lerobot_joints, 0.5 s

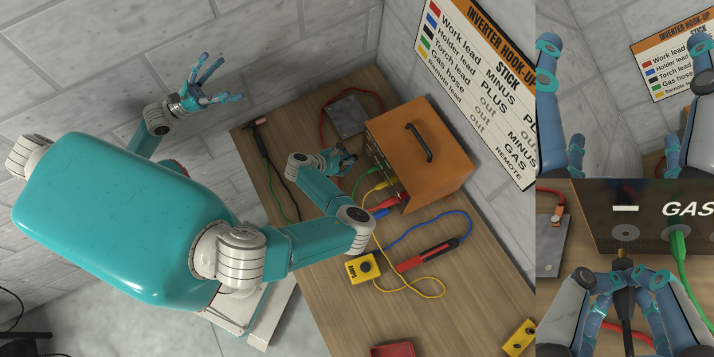R joints 36 38 -74 90 -4 -86 -110, 490 -320 80, 63 -50 -59, -77 -29 -58, 12, tips 0 -5 120, 6 0 122, 0 20 122, -21 0 122. L joints 11 5 -34 130 9 -28 113, 411 -9 480, 69 -66 30, -73 -61 31, 126, tips 0 73 123, 73 0 123, 0 -73 123, -73 0 123. Torso joints 663. Base. Camera -10 -503 1291, 25 30 -92, 45 -88 -17
{"right_j1.pos": 36.2, "right_j2.pos": 38.1, "right_j3.pos": -74.0, "right_j4.pos": 90.0, "right_j5.pos": -4.2, "right_j6.pos": -85.8, "right_j7.pos": -110.1, "right_grip.pos": 9, "right_thumb_x.pos": 0.0, "right_thumb_y.pos": -4.7, "right_thumb_z.pos": 119.6, "right_index_x.pos": 5.6, "right_index_y.pos": 0.0, "right_index_z.pos": 121.6, "right_middle_x.pos": 0.0, "right_middle_y.pos": 20.3, "right_middle_z.pos": 121.6, "right_ring_x.pos": -21.4, "right_ring_y.pos": 0.0, "right_ring_z.pos": 122.2, "left_j1.pos": 11.3, "left_j2.pos": 4.7, "left_j3.pos": -33.9, "left_j4.pos": 130.4, "left_j5.pos": 9.0, "left_j6.pos": -28.2, "left_j7.pos": 113.3, "left_grip.pos": 100, "left_thumb_x.pos": 0.0, "left_thumb_y.pos": 72.7, "left_thumb_z.pos": 123.1, "left_index_x.pos": 72.8, "left_index_y.pos": 0.0, "left_index_z.pos": 123.1, "left_middle_x.pos": 0.0, "left_middle_y.pos": -72.8, "left_middle_z.pos": 123.1, "left_ring_x.pos": -72.8, "left_ring_y.pos": 0.0, "left_ring_z.pos": 123.1, "t1.pos": 662.8, "forward.pos": 0.0, "left.pos": 0.0, "turn_left.pos": 0.0}

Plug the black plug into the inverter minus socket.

{"right_j1.pos": 36.3, "right_j2.pos": 37.5, "right_j3.pos": -73.7, "right_j4.pos": 87.8, "right_j5.pos": -4.0, "right_j6.pos": -84.9, "right_j7.pos": -109.8, "right_grip.pos": 0, "right_thumb_x.pos": 0.0, "right_thumb_y.pos": 16.5, "right_thumb_z.pos": 101.3, "right_index_x.pos": -29.0, "right_index_y.pos": 0.0, "right_index_z.pos": 85.6, "right_middle_x.pos": -1.0, "right_middle_y.pos": -15.2, "right_middle_z.pos": 94.6, "right_ring_x.pos": 17.6, "right_ring_y.pos": -1.0, "right_ring_z.pos": 91.7, "left_j1.pos": 11.3, "left_j2.pos": 4.7, "left_j3.pos": -33.9, "left_j4.pos": 130.4, "left_j5.pos": 9.0, "left_j6.pos": -28.2, "left_j7.pos": 113.3, "left_grip.pos": 100, "left_thumb_x.pos": 0.0, "left_thumb_y.pos": 72.7, "left_thumb_z.pos": 123.1, "left_index_x.pos": 72.8, "left_index_y.pos": 0.0, "left_index_z.pos": 123.1, "left_middle_x.pos": 0.0, "left_middle_y.pos": -72.8, "left_middle_z.pos": 123.1, "left_ring_x.pos": -72.8, "left_ring_y.pos": 0.0, "left_ring_z.pos": 123.1, "t1.pos": 662.9, "forward.pos": 0.0, "left.pos": 0.0, "turn_left.pos": 0.0}
